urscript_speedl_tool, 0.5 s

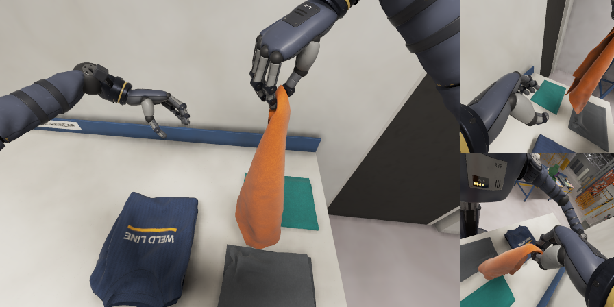R 80 207 305, -5 100 -2, -91 -5 -41, 0, tips 17 44 122, 21 58 125, 4 54 123, -13 53 122, -28 55 109. L -154 388 440, 49 75 -44, -75 11 -65, 59, tips 15 -10 125, 21 -84 126, 4 -84 126, -13 -84 122, -27 -87 109. Base. Head 6 49. Camera 1601, 0 75 66, 100 0 0

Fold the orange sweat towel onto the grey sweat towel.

speedl(in_tool([0.043, -0.001, 0.004, 0.00, 0.03, -0.63]), a=5) # right
rq_move(255) # right
set_thumb([0.000, 0.000, 0.000]) # right
set_index([0.000, 0.000, 0.000]) # right
set_middle([0.000, 0.000, 0.000]) # right
set_ring([0.000, 0.000, 0.000]) # right
set_little([0.000, 0.000, 0.000]) # right
speedl(in_tool([0.035, -0.039, 0.047, -0.08, 0.22, -0.04]), a=5) # left
rq_move(98) # left
set_thumb([0.000, 0.000, 0.000]) # left
set_index([0.000, 0.000, 0.000]) # left
set_middle([0.000, 0.000, 0.000]) # left
set_ring([0.000, 0.000, 0.000]) # left
set_little([0.000, 0.000, 0.000]) # left
set_base([0.000, 0.000, 0.000])
set_head([0.00, 0.00])
